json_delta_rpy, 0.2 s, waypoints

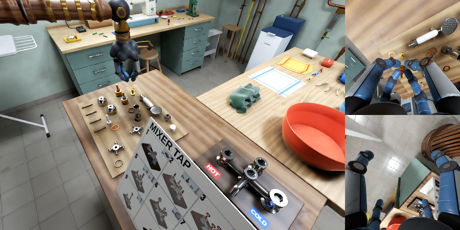R 557 -415 323, 0 0 -100, 0 100 0, 195, tips 0 -110 179, 109 0 179, 0 109 179, -109 0 179. L 552 754 122, 0 0 -100, 50 -86 0, 21, tips 0 21 179, 20 0 179, 0 -20 179, -21 0 179. Base. Camera 439 43 569, 32 62 -71, 91 -41 4

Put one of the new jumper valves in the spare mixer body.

{"right": {"rotation": {"roll": -0.1, "pitch": -0.1, "yaw": 0.0}}, "left": {"position": {"x": -0.1, "y": -1.2, "z": -18.0}, "thumb": {"thumb_x": 0.0, "thumb_y": -0.2, "thumb_z": 0.1}, "index": {"index_x": 0.4, "index_y": -0.1, "index_z": 0.2}, "middle": {"middle_x": 0.0, "middle_y": -0.4, "middle_z": 0.2}, "ring": {"ring_x": -0.4, "ring_y": -0.1, "ring_z": 0.2}}}
